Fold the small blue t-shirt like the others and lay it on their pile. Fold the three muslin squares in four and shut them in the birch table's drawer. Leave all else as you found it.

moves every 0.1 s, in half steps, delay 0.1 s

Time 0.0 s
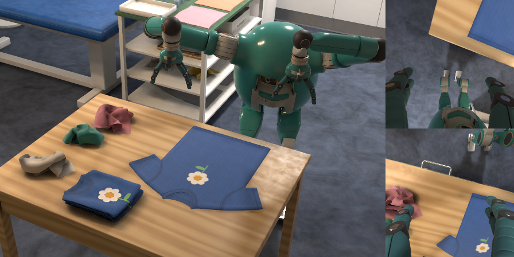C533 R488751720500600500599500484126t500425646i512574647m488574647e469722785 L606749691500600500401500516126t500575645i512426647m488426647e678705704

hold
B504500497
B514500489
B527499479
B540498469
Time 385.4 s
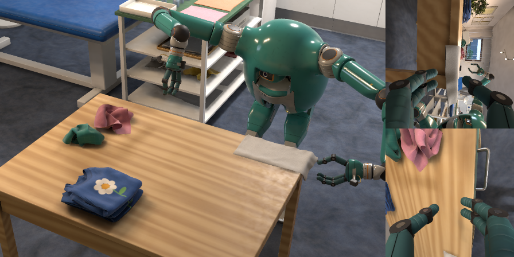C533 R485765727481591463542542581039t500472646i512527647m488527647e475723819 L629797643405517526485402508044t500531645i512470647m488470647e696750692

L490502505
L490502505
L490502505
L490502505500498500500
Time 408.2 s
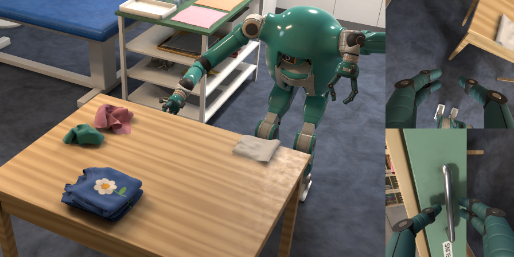C533 R478813747457531415514595527029t500476645i512523646m488523647e525806867 L656760710481591462402486515030t500524645i512477647m488477647e739718749

hold
Rt500502500i500499500m500498500
Rt500509497i500494498m500493498
Rt500502500i500499500m500498500
Rt500509497i500493498m500492498
Rt500498502i500500501m500500501
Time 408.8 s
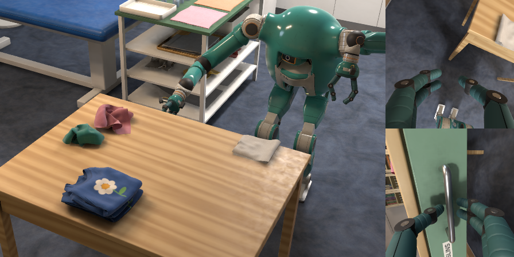C533 R478813747457531415514595527021t500481644i512520646m488519646e525806867 L656760710481591462402486515030t500524645i512477647m488477647e739718749

Rt500504499i500497500m500496499
Rt500499502i500500502m500499501
Rt500502500i500499500m500498500
Rt500510497i500492498m500492498
Rt500502500i500498500m500499500
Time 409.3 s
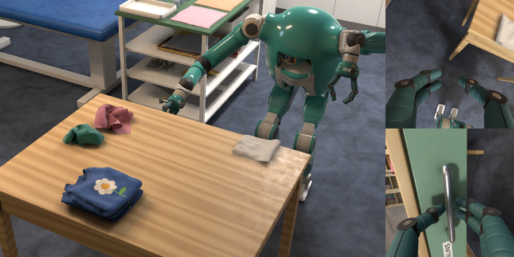C533 R478813747457531415514595527015t500484645i512517646m488515646e525806867 L656760710481591462402486515030t500524645i512477647m488477647e739718749

Rt500506498i500494499m500495499
Rt500511495i500491497m500492497
Rt500519491i500485494m500485494
hold
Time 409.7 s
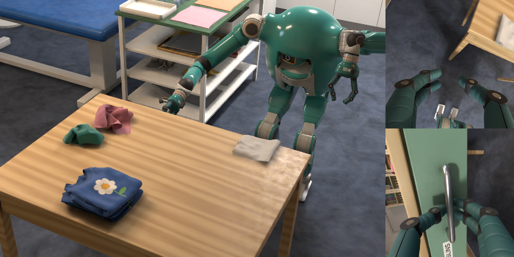C533 R478813747457530415514595527002t500491643i512510644m488510645e525805867 L656760710481591462402486515030t500524645i512477647m488477647e739718749

Rt500516492i500488495m500487495
Rt500509496i500493497m500492497
R502502504t500511495i500492497m500491497
Rt500511494i500491496m500491496
Rt500513493i500490496m500489495
Ri500490496
